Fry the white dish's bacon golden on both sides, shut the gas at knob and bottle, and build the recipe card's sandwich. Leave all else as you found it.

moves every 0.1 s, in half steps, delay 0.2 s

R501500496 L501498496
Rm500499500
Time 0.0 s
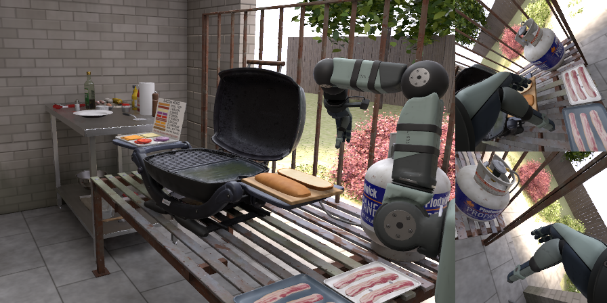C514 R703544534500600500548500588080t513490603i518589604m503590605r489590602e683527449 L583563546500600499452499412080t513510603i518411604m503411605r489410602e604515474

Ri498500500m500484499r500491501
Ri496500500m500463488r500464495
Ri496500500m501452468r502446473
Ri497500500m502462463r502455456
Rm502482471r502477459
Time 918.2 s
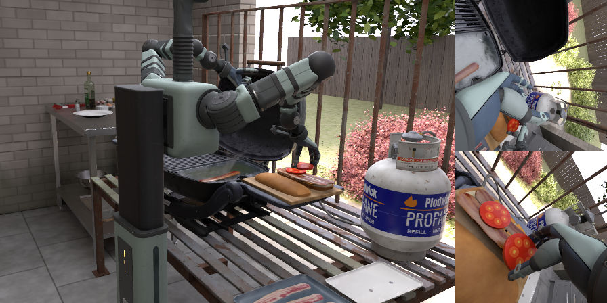C514 R574602630500600500582500557070t513492604i517575605m504574605r490569602e567512566 L529529680599500484489423437039t512496604i513426605m506463562r492466555e423504699

R516508511t500507501r500499500
R534518523502502498500i500498500m499499500r500498500
R545528529t500496499i500499500m499499501r500499500
R530520521t500498499i500496500m500496501r500496500
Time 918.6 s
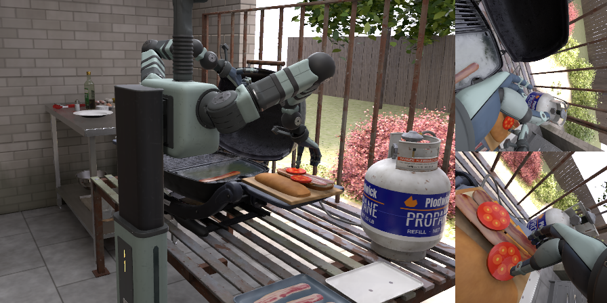C514 R579604634501600501583499556057t512501606i517571605m504569605r490568602e568514568 L529529680599500484489423437039t512496604i513426605m506463562r492466555e423504699

Rt500500499i500495500m500495501r500495500
R498498498t500502499m500495500
Rt500502500i500495500m500495500r500495500
Rt500503500i500495500m500494500r500495500
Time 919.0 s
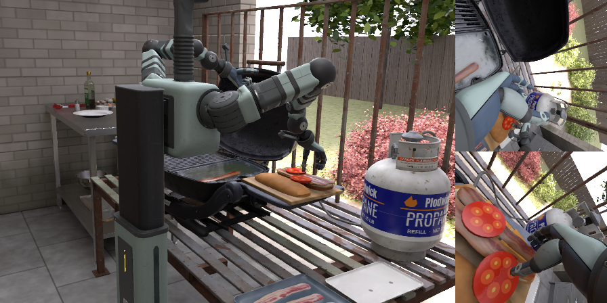C514 R582606636501600500583499556054t512500605i517567605m503565606r490564602e569516569 L529529680599500484489423437039t512496604i513426605m506463562r492466555e423504699

Rt500504500i500495500r500495500
Ri500495500m500494500r500495500
Rt500503500i500495500m500494500r500495500
Rt500504500i500495500m500494500r500495500
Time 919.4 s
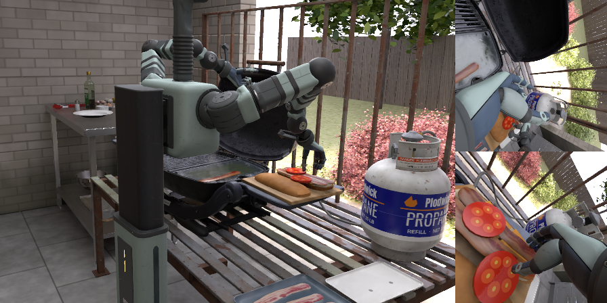C514 R582606636501600501583499556044t513503605i517561605m503559606r490558602e569516569 L529529680599500484489423437039t512496604i513426605m506463562r492466555e423504699

Rt500505500i500494500m500494500r500495500
Ri500494500m500494500r500495500 L497498496
Rt500505500i500494500m500494500r500495500
Rt500506500i500494500m500494500r500495500
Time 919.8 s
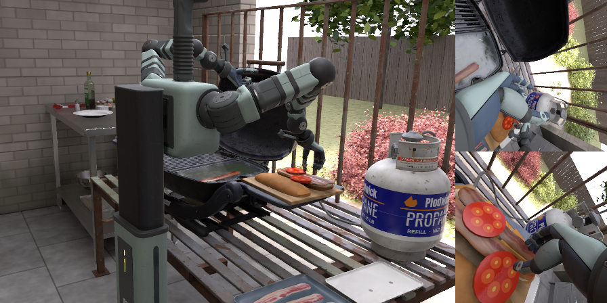C514 R582606636501600501583499556031t513508605i517554606m503551606r490552602e569516569 L529529680599500484489423437039t512496604i513426605m506463562r492466555e423504699

Rt500507500i500494500m500494500r500495500
Rt500508500i500494500m500494500r500495500
Rt500508500i500494500r500495500
Rt500508500i500494500r500496500
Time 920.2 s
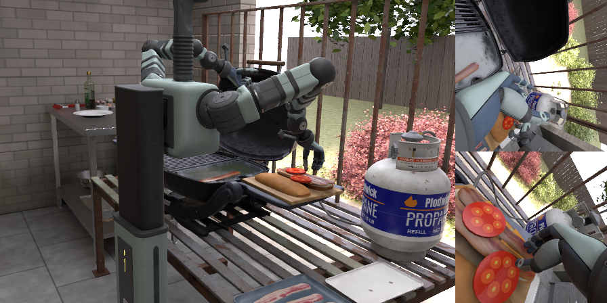C514 R582606636501600501583499556019t513515605i517548606m503545606r490546602e569516569 L529529680599500484489423437039t512496604i513426605m506463562r492466555e423504699

Rt500508499
Rt500508499i500497499
Rt500507500
R498498498500496500500t500503500i500510500m500510499r500510500
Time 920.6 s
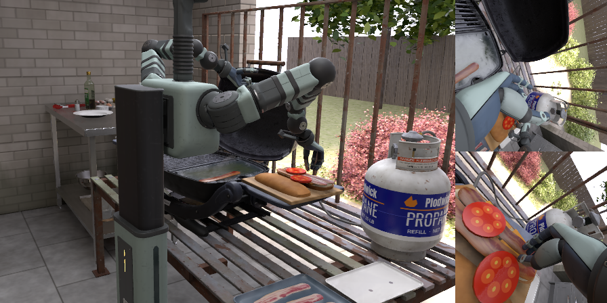C514 R582606636501600501583499556004t513525604i517542605m503542606r490543602e569516569 L529529680599500484489423437039t512496604i513426605m506463562r492466555e423504699

R495498497500488500500t500497500i501515501m500513500
R493500493500478500500t500493500i500516500m500515500r500512500
R492500491500470500500t500490500i500513500m500513500r500512500
R493498493500466500500t500489500i500512500m500512500r500510500
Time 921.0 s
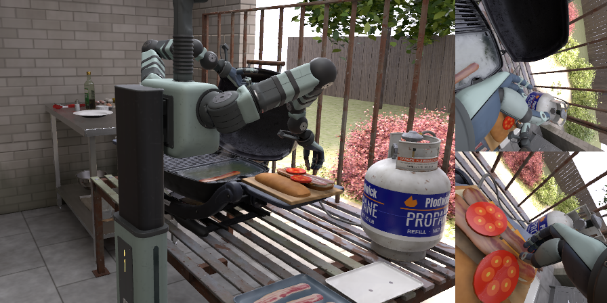C514 R581606636501600500577499563017t513524604i518554606m503554605r490552602e569516566 L529529680599500484489423437039t512496604i513426605m506463562r492466555e423504699

R491498493500464500500t500488500i500512500m500512500r500511500
R491500493500462500500t500487500i500512500m500512500r500513500
R491500493500464500500t500487500i500512500m500512500r500514500
R491498493500464500500t500488500i500511500m500512500r500515500
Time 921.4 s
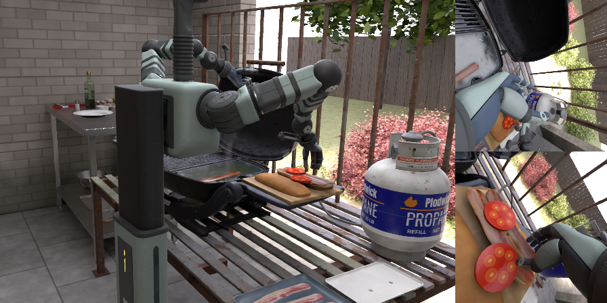C514 R579607635501600501555499584048t513509604i518570606m503570605r490568603e571518557 L529529680599500484489423437039t512496604i513426605m506463562r492466555e423504699

R491498493500464500500t500488500i500511500m500512500r500514499
R491500493500464500500t500488500i500511500m500512500r500512499
R490500491500464500500t500489498i500511498m500511499r500510499e504516477
R490500491500462500500t500489496i500510496m500511497r500511498
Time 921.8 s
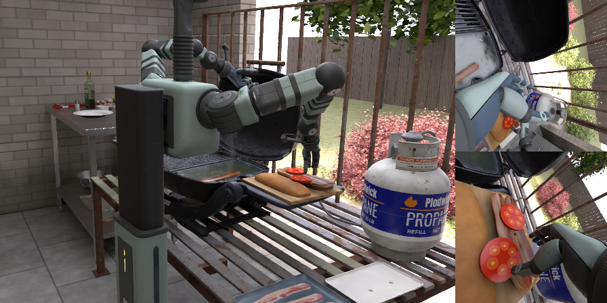C514 R578607634501600501534499594074t512496605i518583606m503583606r490583602e571519551 L529529680599500484489423437039t512496604i513426605m506463562r492466555e423504699

R491500493500464500500t500492497i500507497
R491500493500464500500t500495498
R489500494500464500500
R491498495500464500500
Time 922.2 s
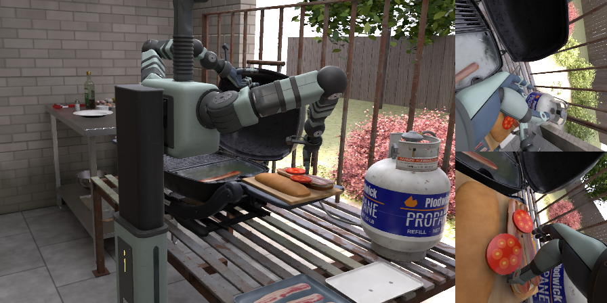C514 R576607632501600501506499600080t512486601i518592602m503593603r490593600e572521548 L529529680599500484489423437039t512496604i513426605m506463562r492466555e423504699

R491498493498464500500
R491500493498464500500
R489500494500464500500
R489500494500464500500
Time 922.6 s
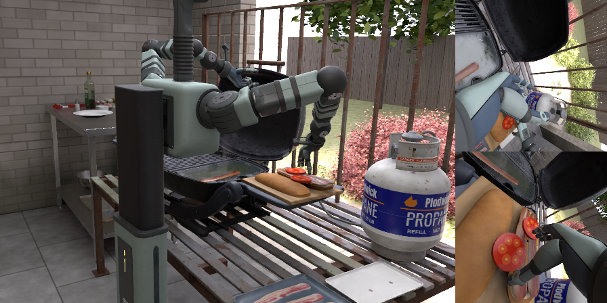C514 R574607631500600500479500598080t512485601i518593602m503594603r490594600e572521549 L529529680599500484489423437039t512496604i513426605m506463562r492466555e423504699

R491500493500464500500
R491504493498466500500
R491508495500470500500
R493514497500480500500
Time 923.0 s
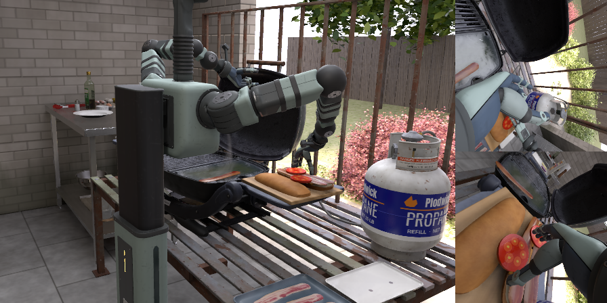C514 R572607630500600500453500589080t512485601i518593602m503594603r490594600e572520552 L529529680599500484489423437039t512496604i513426605m506463562r492466555e423504699

R495522497500490500500
R497522496
R498510498500500500500
hold
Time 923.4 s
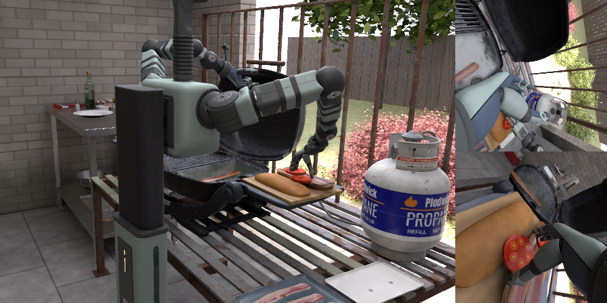C514 R572612630500600500445500583080t512485601i518593602m503594603r490594600e572522555 L529529680599500484489423437039t512496604i513426605m506463562r492466555e423504699

hold
hold
R498502498500496500500
R498506498500490502500
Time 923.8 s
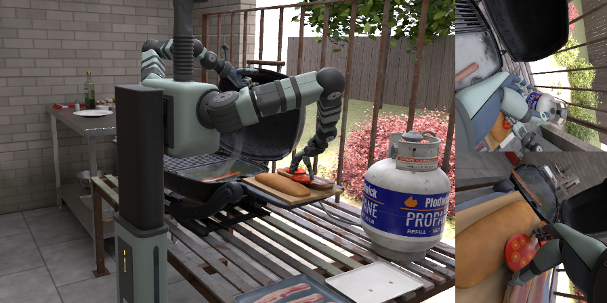C514 R571612630500600500445500583080t512485601i518593602m503594603r490594600e573522555 L529529680599500484489423437039t512496604i513426605m506463562r492466555e423504699

R498508498502490502500
R498508500502490500500
R496508501
R496508499
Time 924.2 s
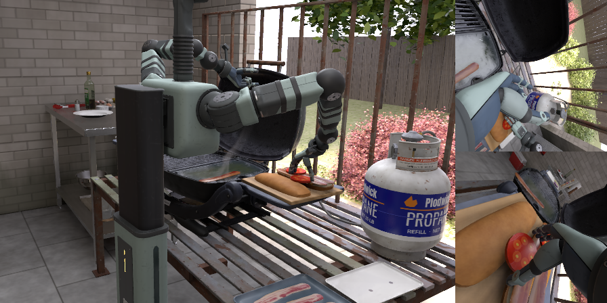C514 R571614630499600501439499579080t512485601i518593602m503594603r490594600e573524557 L529529680599500484489423437039t512496604i513426605m506463562r492466555e423504699

Re504512497
R500500498
hold
hold
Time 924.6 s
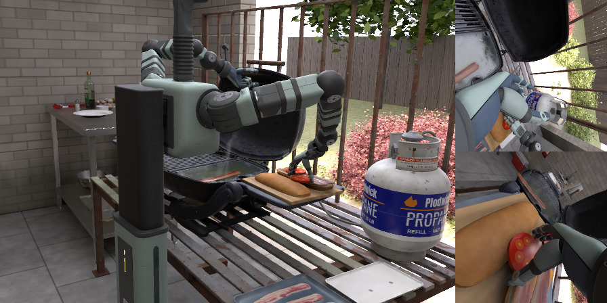C514 R571615630499600501439499579080t512485601i518593602m503594603r490594600e573525557 L529529680599500484489423437039t512496604i513426605m506463562r492466555e423504699

Rt500502501i500499501m500499501r500499501
Rt500505502i500496502m500496502r500495502
Ri500495502
Rt500504502i500494502m500496502r500495501
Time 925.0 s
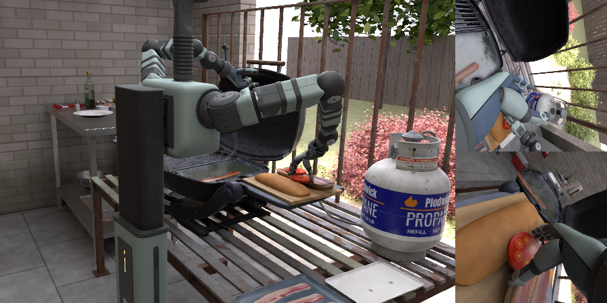C514 R571615630499600501439499579080t512487602i518592603m503593604r490592601e573525557 L529529680599500484489423437039t512496604i513426605m506463562r492466555e423504699

Rm500496501r500496500
Rt500502501m500496501r500495500
Rt500503501i500497501m500495500r500495500
Rt500503501i500494501m500495500r500494500
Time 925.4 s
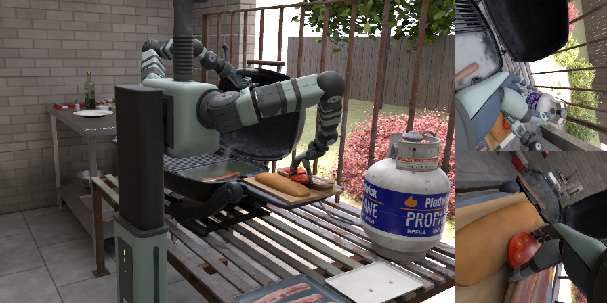C514 R571615630499600501439499579080t513490604i518587605m503587605r490586602e573525557 L529529680599500484489423437039t512496604i513426605m506463562r492466555e423504699

Rt500504501i500493501m500496500r500495500
Rt500505500i500495500m500495500r500495500
Rt500501500i500501500m500495500r500494500
Ri500502500m500499500r500494500
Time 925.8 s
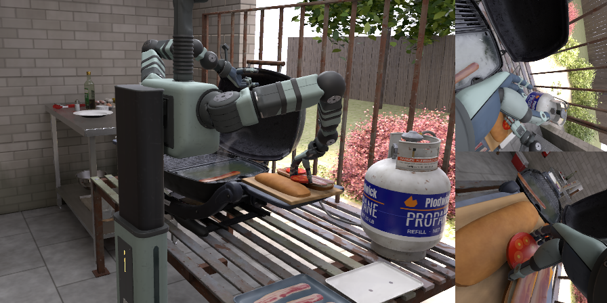C514 R571615630499600501439499579076t513493604i518581605m503582605r490579602e573525557 L529529680599500484489423437039t512496604i513426605m506463562r492466555e423504699

Rt500506502i500497501r500499500
Rt500510502i500495500
Rm500499500
Rt499508501i500497500m500498500r500499500
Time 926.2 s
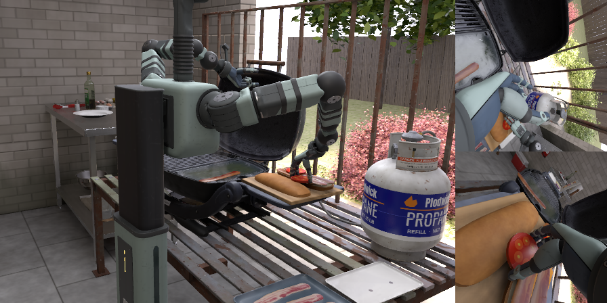C514 R571615630499600501439499579075t513494604i518581606m503582605r490577602e573525557 L529529680599500484489423437039t512496604i513426605m506463562r492466555e423504699

Rt499506501i500496501m500497500r500498500
hold
Rt500505501
R498498498
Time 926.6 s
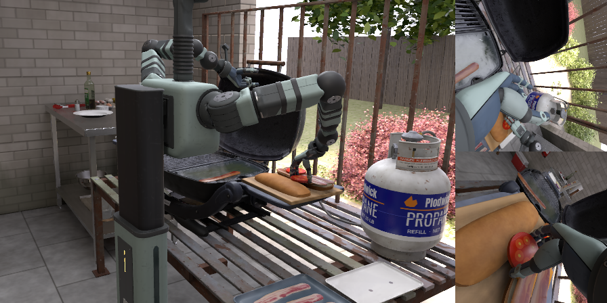C514 R571615630499600501439499579073t512496605i518581605m503582605r490577602e573525557 L529529680599500484489423437039t512496604i513426605m506463562r492466555e423504699

R498490498
R500480498500502500500
R502480502500508500500
R507486503500516500500
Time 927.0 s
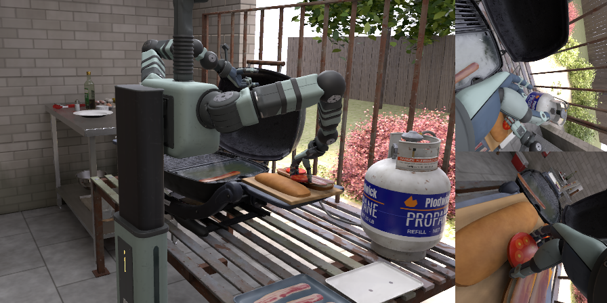C514 R571612630499600501440499580072t512496605i518580606m503581605r490576602e573524556 L529529680599500484489423437039t512496604i513426605m506463562r492466555e423504699

R511494506500524500500
R513498508500530500500
R513498508500534500500
R514498510500536500500
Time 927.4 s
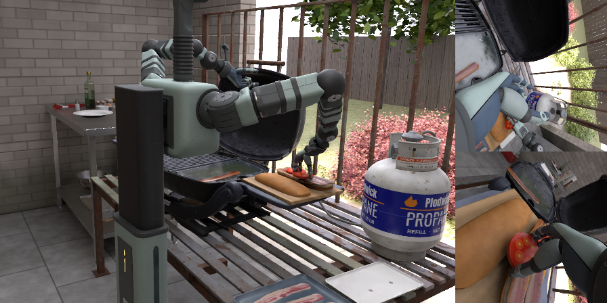C514 R574611632499600501453499588072t512496605i518580606m503581605r490576602e573524554 L529529680599500484489423437039t512496604i513426605m506463562r492466555e423504699

R514498510500536500500
R516498510500536500500
R516498510500536500500
R514500510502536500500
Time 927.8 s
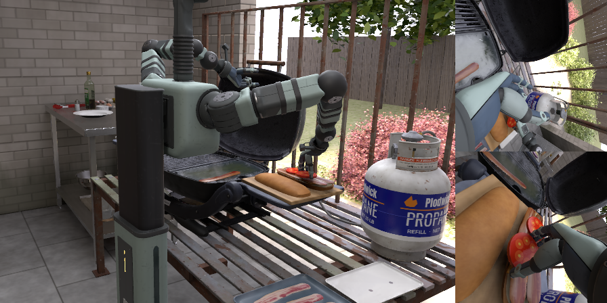C514 R577611634499600501479499598072t512496605i518580606m503581605r490576602e573524552 L529529680599500484489423437039t512496604i513426605m506463562r492466555e423504699

R514500510502536500500
R516498510500536498500
R513498508500532498500
R512498508500528500500
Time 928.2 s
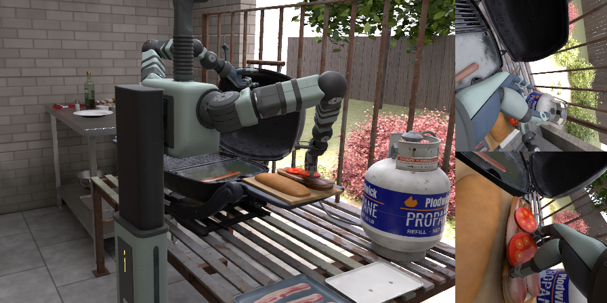C514 R581612636500600501506499600072t512496605i518580606m503581605r490576602e573525553 L529529680599500484489423437039t512496604i513426605m506463562r492466555e423504699

R509504505500522500500
R505508503500514500500
R500512500500506500500
R500510498
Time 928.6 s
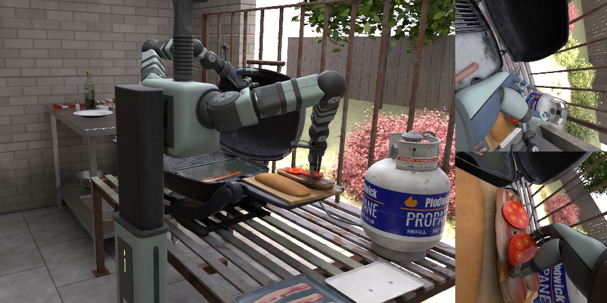C514 R583613638500600501523499597072t512496605i518580606m503581605r490576602e573525555 L529529680599500484489423437039t512496604i513426605m506463562r492466555e423504699

R500506498
hold
hold
hold
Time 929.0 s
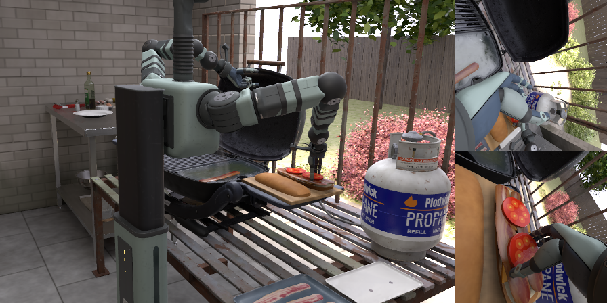C514 R583614638500600501523499597072t512496605i518580606m503581605r490576602e574526555 L529529680599500484489423437039t512496604i513426605m506463562r492466555e423504699

Rt500503500i500498500m500499500
Rt499500500i500499500m500499500r500499500
Rt500499500i500501500m500501500r500501500
hold
Rt500499500i500502500m500502500r500502500
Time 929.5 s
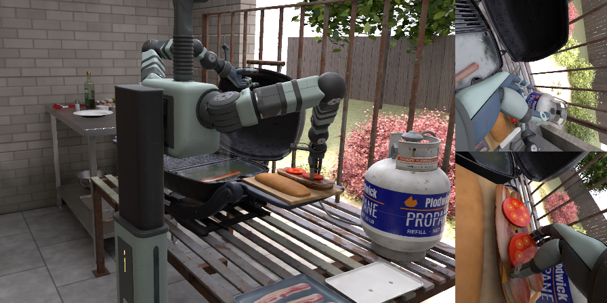C514 R583614638500600501523499597074t512494604i518581606m503581605r490576602e574526556 L529529680599500484489423437039t512496604i513426605m506463562r492466555e423504699

Ri500502500m500502500r500502500
Rt500496499i500505500m500506500r500506500
R498500498t500492497i500509498m500510499r500512500
Ri500509497m500510498r500515498
